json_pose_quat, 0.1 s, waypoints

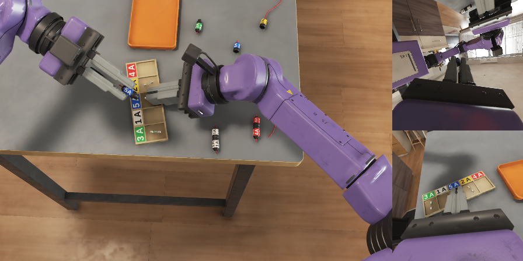R 568 -131 22, 19 84 -50, 98 -22 0, 4. L 518 -89 163, -59 -75 -29, 65 -66 38, 11. Camera 200 -170 769, 36 -4 -93, -11 -99 0
{"right": {"position": [0.568, -0.131, 0.022], "rotation": [0.311, -0.675, -0.542, -0.392], "gripper": 0.004}, "left": {"position": [0.518, -0.089, 0.163], "rotation": [0.362, 0.781, 0.195, -0.471], "gripper": 0.011}}

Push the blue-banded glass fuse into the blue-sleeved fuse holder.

{"right": {"position": [0.568, -0.131, 0.037], "rotation": [0.311, -0.678, -0.542, -0.388], "gripper": 0.001}, "left": {"position": [0.518, -0.090, 0.164], "rotation": [0.363, 0.781, 0.194, -0.470], "gripper": 0.000}}
